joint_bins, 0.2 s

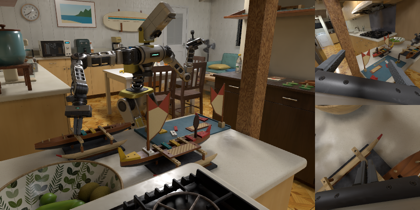R joints 93 119 -114 85 72 -37 -150, 208 -750 860, 35 -45 -82, -79 -62 0, 5. L joints 19 39 45 138 -68 84 -27, 311 238 1211, 57 -82 -7, -77 -50 -38, 110. Torso joints 396. Base. Camera 1042 -1322 1276, -54 79 -29, 82 57 0

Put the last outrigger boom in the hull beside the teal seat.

128 128 128 128 128 128 129 0 128 128 128 128 128 128 128 255 128 128 128 128
